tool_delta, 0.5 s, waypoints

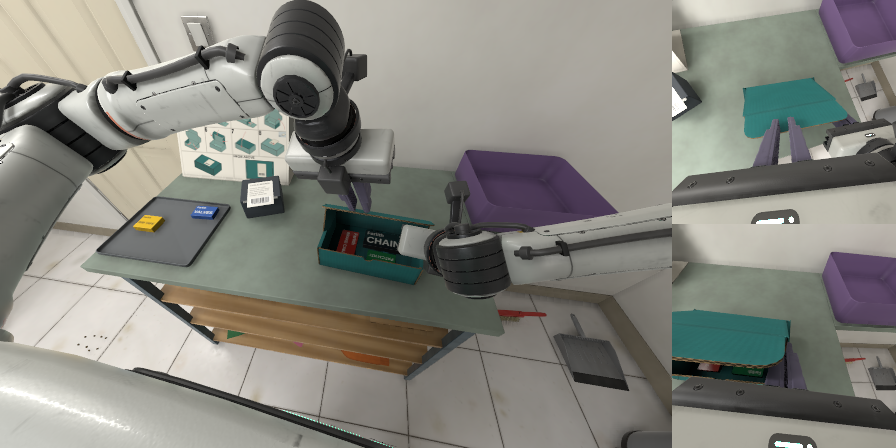R 195 387 320, 18 68 71, 96 2 -26, 2. L 43 275 308, 27 89 37, 94 -16 -31, 16. Base. Head 14 47. Camera 511, 0 73 68, 100 0 0

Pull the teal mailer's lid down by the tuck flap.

R500500500500500500514 L497499502500500500500 B500500500
